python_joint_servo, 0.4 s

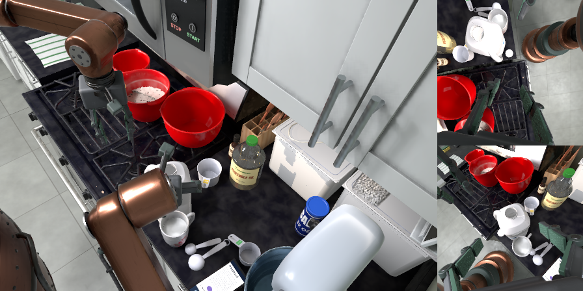R joints 40 33 -28 138 57 -101 23, 490 -44 259, 34 47 -82, 81 -58 0, 135. L joints 87 61 -72 103 -80 91 126, 480 151 284, 0 0 -100, -91 42 0, 55. Torso joints 545. Camera 293 -419 930, 45 45 -77, 76 -65 6
right.servo_j([0.701, 0.580, -0.490, 2.415, 1.000, -1.760, 0.408])
right.gripper.move(0.135)
left.servo_j([1.522, 1.057, -1.249, 1.793, -1.400, 1.595, 2.195])
left.gripper.move(0.055)
torso.move(0.545)

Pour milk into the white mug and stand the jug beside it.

right.servo_j([0.709, 0.588, -0.483, 2.414, 1.022, -1.757, 0.408])
left.servo_j([1.523, 1.057, -1.248, 1.793, -1.399, 1.596, 2.195])
